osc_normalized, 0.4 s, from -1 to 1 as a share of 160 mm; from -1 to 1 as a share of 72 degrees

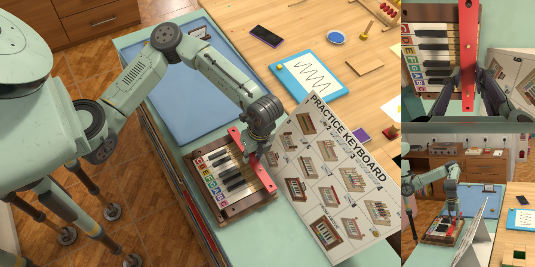R 646 -210 96, 0 0 -100, 100 1 0, 29. Base. Camera 293 -545 1012, 23 45 -86, 89 -46 0

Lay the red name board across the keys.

[-0.005, 0.002, -0.061, 0.000, 0.000, 0.000, 1.00, 0.000, 0.000, 0.000]
